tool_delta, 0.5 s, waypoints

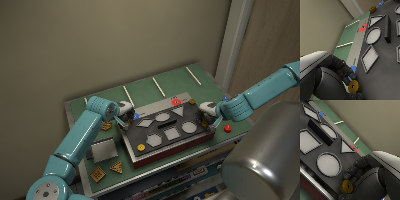R 188 750 563, 0 100 0, -43 0 90, 27, tips 13 25 124, 24 67 125, 6 68 125. L -117 748 574, -1 100 0, -39 0 -92, 28, tips 17 -25 124, 24 -69 125, 6 -67 125. Base. Camera 1683, -2 73 68, 100 3 0

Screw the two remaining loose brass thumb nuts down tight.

R500499500500500500501t502500500i499502500m500501500 L500501502500500500501t498500500i499500500m501499501 B500500500
